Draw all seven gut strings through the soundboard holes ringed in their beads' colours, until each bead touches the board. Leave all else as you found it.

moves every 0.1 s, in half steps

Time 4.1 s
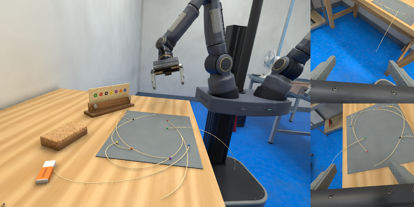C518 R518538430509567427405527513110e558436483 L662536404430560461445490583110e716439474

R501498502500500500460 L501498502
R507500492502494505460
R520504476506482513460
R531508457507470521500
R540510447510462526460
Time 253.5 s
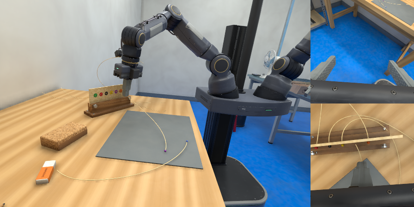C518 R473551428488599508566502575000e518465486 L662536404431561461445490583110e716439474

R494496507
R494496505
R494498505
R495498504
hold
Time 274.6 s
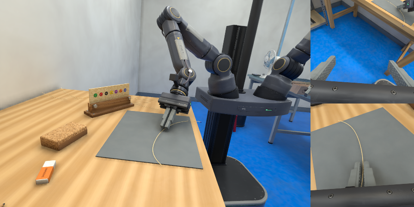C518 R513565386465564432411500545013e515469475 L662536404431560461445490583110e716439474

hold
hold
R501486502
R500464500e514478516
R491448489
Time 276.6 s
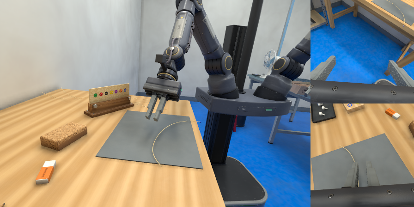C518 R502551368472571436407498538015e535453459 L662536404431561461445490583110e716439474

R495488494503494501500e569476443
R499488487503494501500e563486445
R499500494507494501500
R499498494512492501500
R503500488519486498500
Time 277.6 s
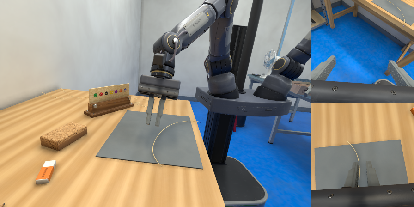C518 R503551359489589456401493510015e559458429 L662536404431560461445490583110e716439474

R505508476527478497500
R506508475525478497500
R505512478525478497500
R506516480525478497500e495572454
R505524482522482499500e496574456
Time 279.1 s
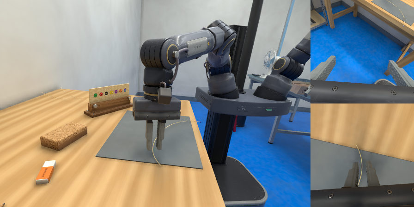C518 R504563349502600492402500478015e555489411 L662536405431560461445490583110e716439474

R500526504
R501520502
R501514502
R501508502
hold
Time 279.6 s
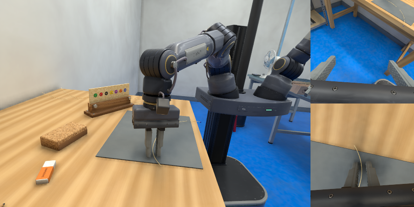C518 R504568349501600492402500479015e555491411 L662536405430560461445490583110e716439474

hold
R501500502498500501485
hold
hold
R501500502
hold
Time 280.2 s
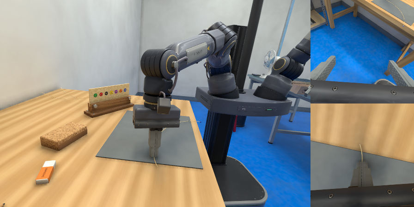C518 R505568349501600491402499478000e555490411 L662536405430560461445490583110e716439474

hold
R499486503
R499462503
R494442505498508501500
R480436513496522500500
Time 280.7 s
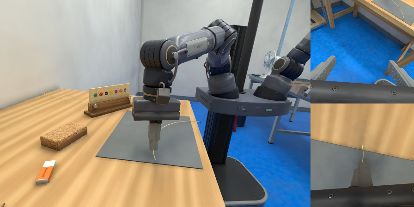C518 R504561349501600490402499481000e555487412 L662536404430560461445490583110e716439474

R464446523494538501500
R453466528492548501500
R449480532490554502500
R447484537490558502500
R450482540490558502500
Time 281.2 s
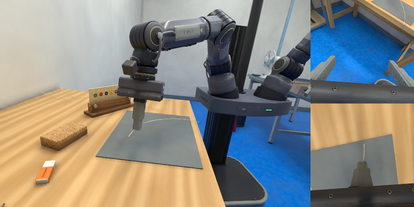C518 R491552357494598484403498526000e554480416 L662536405431560461445490583110e716439474

R454484545491556504500
R462484552492556506500
R467486559492556506500
R474488564493556508500
R479490571493554508500
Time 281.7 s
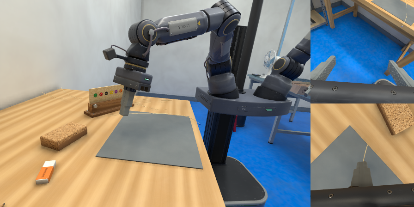C518 R481549371480596483431498572000e559472418 L662536405431561461445490583110e716439474

R485490575493554510500
R489490582495556509500
R494492584497556508500
R497496587497556508500
R502498591498558510500e540494495
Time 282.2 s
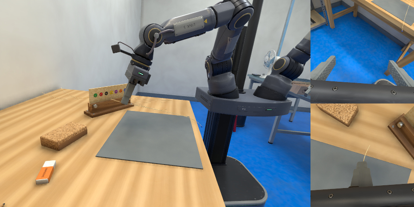C518 R478547393465593492477499597000e569466419 L662536404431561461445490583110e716439474

R509500597498558510500e542500492
R517504602500556509500e545510484
R523508606502556510500e546518481
R524510608504554509500
R520510603503548507500
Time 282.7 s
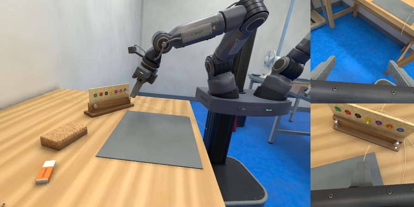C518 R482549421458590513530500595000e580468415 L662536405431561461445490583110e716439474

R507508589502538505500
R488504560502520504500
R481500535
R490500516502502499500
hold
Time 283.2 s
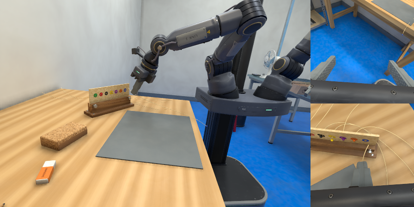C518 R481550435459588522547500588000e578471414 L662536405430560461445490583110e716439474

hold
hold
hold
hold
hold
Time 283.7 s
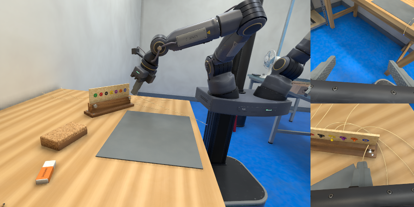C518 R481550435459588522547500588000e578471414 L662536404430560461445490583110e716439474

R501498502498496495500
R499500503495492489500
R497500503493492485500
R497500503493492485500
R499500503493492485500
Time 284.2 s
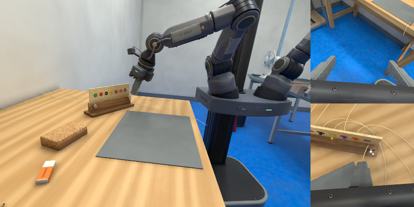C518 R480551435466593516542499591000e572466418 L662536405430560461445490583110e716439474

R499498503493492485500
R499498503493490485500
R499500503493492485500
R499500503494492487500
R501498502495492489500
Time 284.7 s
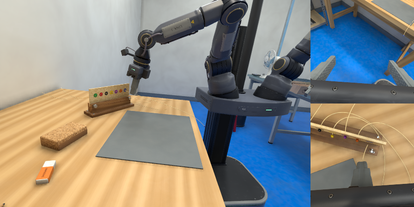C518 R480551435478597509534499594000e564462424 L662536405430560461445490583110e716439474

R501498502
hold
hold
hold
hold
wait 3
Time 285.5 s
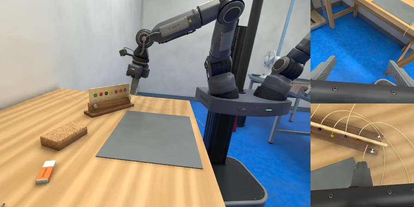C518 R480551435481598507533500595000e562461425 L662536404431560461445490583110e716439474

hold
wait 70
R501496506
R500492509
hold
hold
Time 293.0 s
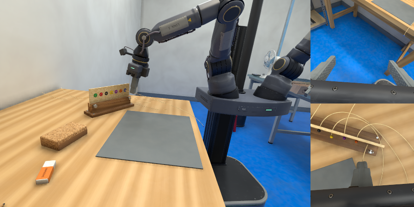C518 R480550436481598507533500595000e562461425 L662536405431560461445490583110e716439474

hold
hold
hold
hold
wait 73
R498498505
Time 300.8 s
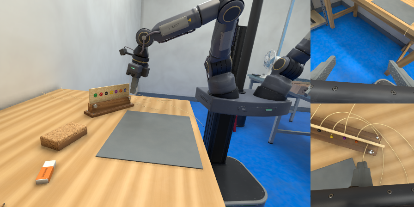C518 R480550436481598507533499595000e562461425 L662536404431560461445490583110e716439474

R495498509
R496498511
R495498509
hold
hold
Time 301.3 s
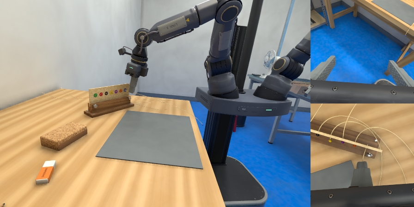C518 R478550438481598507533500595000e561461426 L662536405431560461445490583110e716439474

hold
hold
hold
hold
hold
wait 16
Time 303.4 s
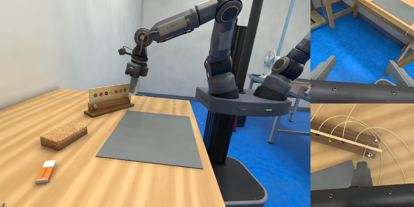C518 R478550438481598507533500595000e561461426 L662536404431560461445490583110e716439474

hold
hold
hold
hold
hold
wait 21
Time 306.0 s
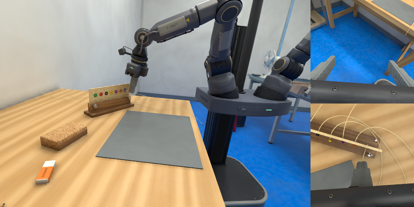C518 R478550438481598507533500595000e561461426 L662536404431560461445490583110e716439474

R493498510
R486498517
R482500519
R483500516
R489498509
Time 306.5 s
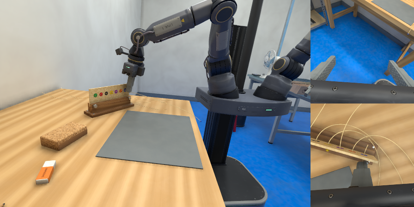C518 R474550442481598507533499595000e557461427 L662536405430560461445490583110e716439474

hold
hold
hold
hold
hold
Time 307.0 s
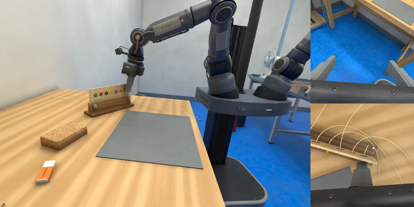C518 R474550442481598507533500595000e557462427 L662536404431560461445490583110e716439474

hold
hold
hold
hold
hold
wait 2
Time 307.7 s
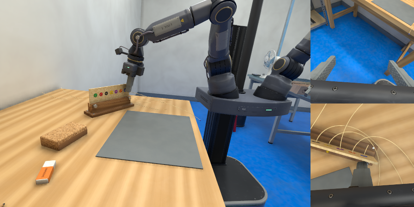C518 R474550442481598507533499595000e557462427 L662536404431560461445490583110e716439474

R502498504499500498520
hold
R501498502
hold
hold
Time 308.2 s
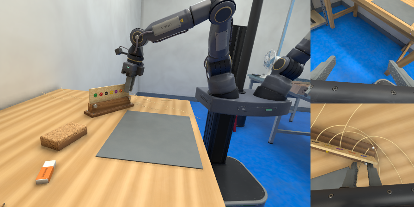C518 R474550442482598507533499595020e556462427 L662536404431560461445490583110e716439474

hold
R504488500500504500500
R511470495498510501500
R507454497497518499500
R496446506496526495500
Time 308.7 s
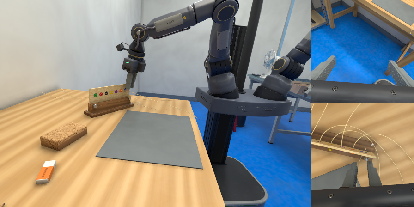C518 R476544441482598507540500592020e559460427 L662536404431560461445490583110e716439474

R477456521498530495500
R455478536498532495500
R455508536497526497500
R471532524497518497500
R489540509499512498500
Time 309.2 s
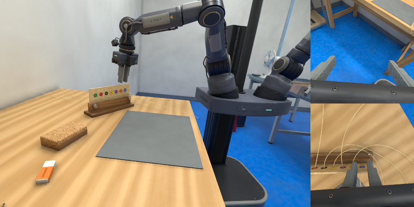C518 R467542447489599508561500579020e548466428 L662536405431560461445490583110e716439474

R497540503500508500500
R501534502
R503526501
R503518503
hold
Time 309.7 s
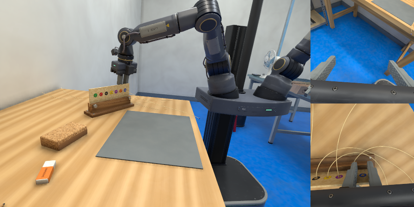C518 R466551448489599509564500577020e546470426 L662536404431561461445490583110e716439474

hold
hold
hold
R501498502497500497500
R502498499496500495500
R504500498495500494500
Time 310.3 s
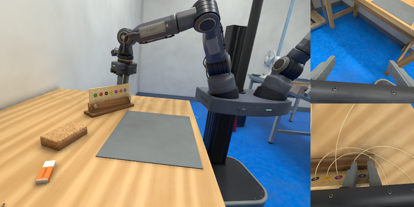C518 R466551448491599507564500577020e545470427 L662536405431561461445490583110e716439474

R504500500495500494500
R504500500496500495500
R504500500494500496500
R504498500493500494500
R504498500495500494500
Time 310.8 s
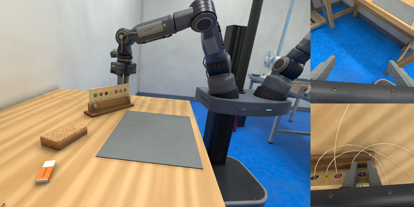C518 R467552447496600502564501577020e542469429 L662536404431560461445490583110e716439474

R504500498496500495500
R504500500496500495500
hold
hold
hold
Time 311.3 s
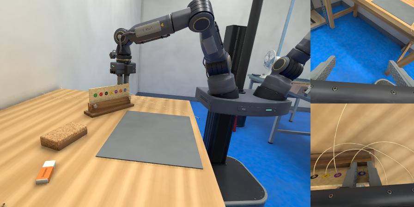C518 R468552447500600500564501577020e541470430 L662536405431561461445490583110e716439474

hold
R501498502500500500480
hold
hold
hold
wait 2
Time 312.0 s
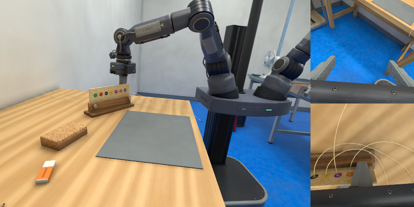C518 R468552447500600500564500577000e541470430 L662536404431561461445490583110e716439474

R492496510501500502500
R475490527505500506500
R458486543510498513500
R448486554513498518500
R447486557514498522500
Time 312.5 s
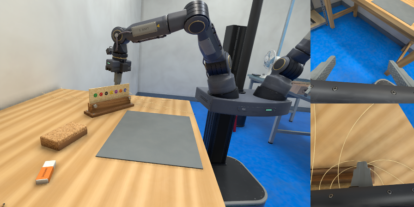C518 R458550456489599508563501577000e538472431 L662536405431561461445490583110e716439474

R446486561518498525500
R449488562518496525500
R449488562518496525500
R447488563519496527500
R446488561519496527500
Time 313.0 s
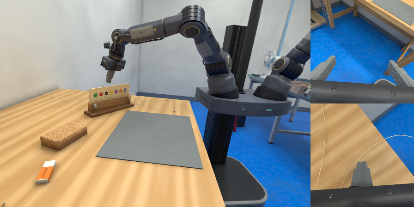C518 R443547473466591523560502580000e534475431 L662536405431561461445490583110e715439474

R445490564519498527500
R443492567520498526500
R442494570519496527500
R440496571518496525500e466522522
R437498574517498523500
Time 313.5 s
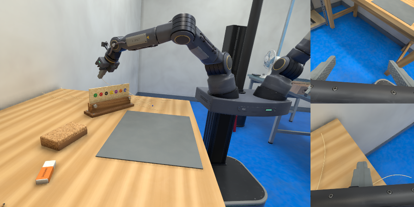C518 R427546491446575537558501582000e527482434 L662536405430560461445490583110e715439474

R436502573514498522500
R436504573513496520500
R437502574513496520500
R445504564512498517500
R459504549508498514500
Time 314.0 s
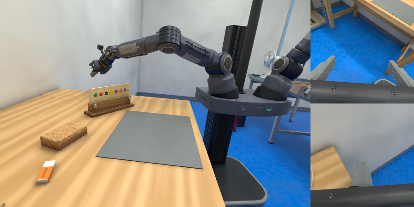C518 R410547510434560545556500583000e515492444 L662536405430560461445490583110e716439474

R475502531504498509500
R491498513
R499498503501500502500
hold
hold
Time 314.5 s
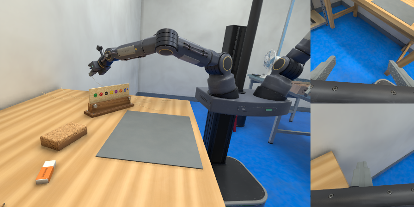C518 R408547512432557545555500583000e513495447 L662536405431561461445490583110e716439474

hold
R496498506
R494498511
R492498512
R492498512
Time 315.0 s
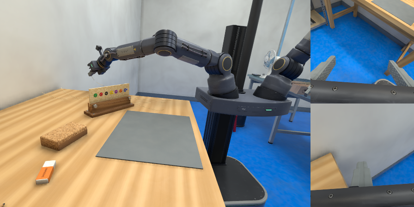C518 R406548514432557545555500583000e512496449 L662536405431561461445490583110e716439474

R495498509
hold
hold
hold
hold
R497498508
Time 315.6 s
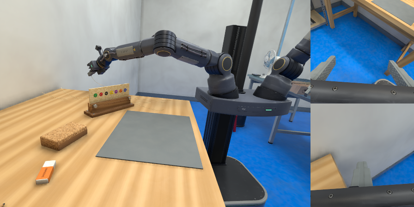C518 R405547515432557545555500583000e511496450 L662536405431561461445490583110e716439474

R494498511
R495498509
hold
hold
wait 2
R500498504
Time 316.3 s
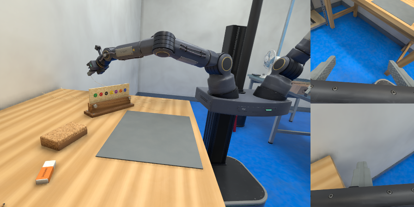C518 R404547516432557545555500583000e511497451 L662536405431561461445490583110e716439474

R498498505
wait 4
R501498502500500500518
hold
hold
hold
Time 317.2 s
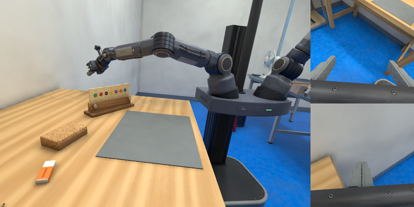C518 R404547517432557545555500583007e510498452 L662536405431561461445490583110e716439474

hold
hold
hold
hold
R502494504
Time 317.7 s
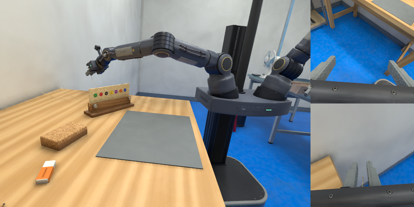C518 R404547517432557545555500583018e510498452 L662536405431561461445490583110e716439474

R498470510
R495444513
R504426498497500499500
R519422474497502497500
R538442443495504494500
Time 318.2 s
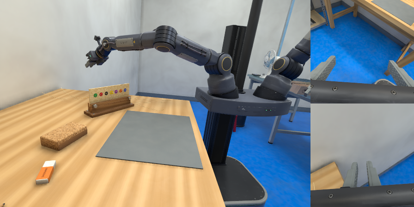C518 R405533515432559545556501583018e512490451 L662536405431560461445490583110e716439474

R552466420494504492500
R558478406494504492500
R559482408493504490500
R560484405492504486500e553474448
R560488405488504483500
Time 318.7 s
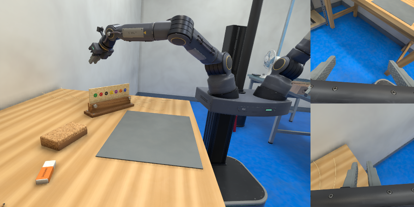C518 R419526491440567543558501581018e527482435 L662536404431561461445490583110e716439474

R561494402487504480500
R560500405485504476500
R560506400481504473500
R562510400479504472500
R561516402476504471500
